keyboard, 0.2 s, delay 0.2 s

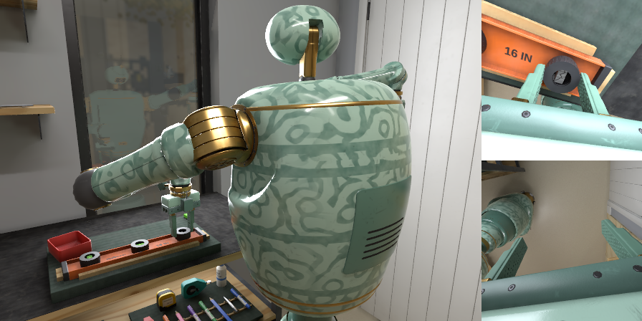R 545 150 1157, 0 100 0, 82 0 57, 110. L -187 426 928, -1 100 1, 76 0 65, 49. Base. Camera 500, 0 21 98, 100 0 0

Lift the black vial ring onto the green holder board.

L> q18 x12
